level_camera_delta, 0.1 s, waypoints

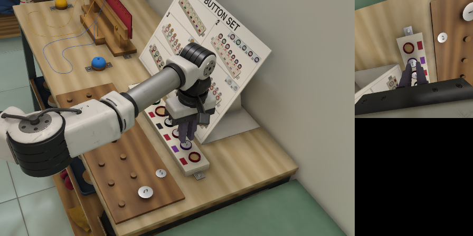R 92 714 729, 1 100 0, -88 1 -47, 12. Camera 774, 7 67 74, 100 -10 0

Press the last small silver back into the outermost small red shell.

R479497469500500501500
